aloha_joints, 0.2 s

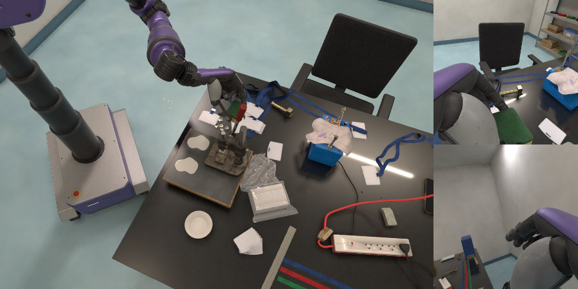R joints 15 24 -26 136 28 -50 58, 632 -16 494, 24 84 -48, 90 -1 43, 168, tips 26 -19 216, 37 182 218, 7 183 219, -22 184 213, -49 181 180. L joints -21 29 12 128 -18 -98 131, 481 778 180, 59 28 -76, 48 -88 5, 51, tips 26 -26 218, 26 -131 220, 11 -76 127, -17 -71 113, -38 -69 102. Torso joints 618. Camera 1115 429 1169, -45 18 -88, 38 93 0
[-0.362, 0.512, 0.218, 2.241, -0.309, -1.706, 2.295, 0.30, 0.026, -0.026, 0.218, 0.026, -0.131, 0.220, 0.011, -0.076, 0.127, -0.017, -0.071, 0.113, -0.038, -0.069, 0.102, 0.263, 0.411, -0.447, 2.379, 0.492, -0.880, 1.009, 1.00, 0.026, -0.019, 0.216, 0.037, 0.182, 0.218, 0.007, 0.183, 0.219, -0.022, 0.184, 0.213, -0.049, 0.181, 0.180, 0.618]

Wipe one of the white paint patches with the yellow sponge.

[-0.354, 0.487, 0.151, 2.285, -0.357, -1.760, 2.306, 0.21, 0.026, -0.030, 0.218, 0.027, -0.128, 0.219, 0.011, -0.076, 0.128, -0.017, -0.071, 0.113, -0.036, -0.069, 0.101, 0.264, 0.410, -0.446, 2.380, 0.489, -0.882, 1.010, 1.00, 0.026, -0.018, 0.216, 0.037, 0.182, 0.218, 0.007, 0.183, 0.219, -0.022, 0.184, 0.213, -0.049, 0.181, 0.180, 0.617]
